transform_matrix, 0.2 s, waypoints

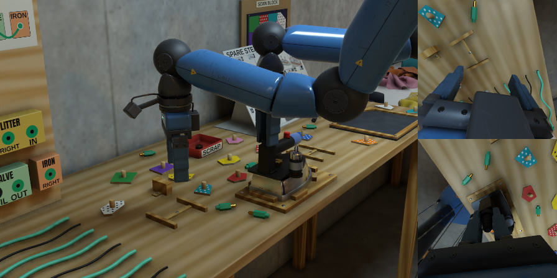R 454 214 157, 0 0 -100, 99 -11 0, 24. L 488 442 142, 0 0 -100, -88 48 0, 94. Base. Camera -308 1007 536, 73 -60 -33, -64 -77 -2
right matrix: 0.114 0.993 0.000 0.454 0.993 -0.114 0.000 0.214 0.000 0.000 -1.000 0.157; gripper: 0.024
left matrix: -0.476 -0.880 -0.001 0.488 -0.880 0.476 -0.002 0.442 0.002 0.000 -1.000 0.142; gripper: 0.094
base: 0.000 0.000 0.000

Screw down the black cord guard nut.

right matrix: 0.459 0.888 -0.001 0.454 0.888 -0.459 -0.001 0.213 -0.001 0.000 -1.000 0.157; gripper: 0.034
left matrix: -0.476 -0.880 -0.001 0.488 -0.880 0.476 -0.001 0.442 0.001 0.001 -1.000 0.142
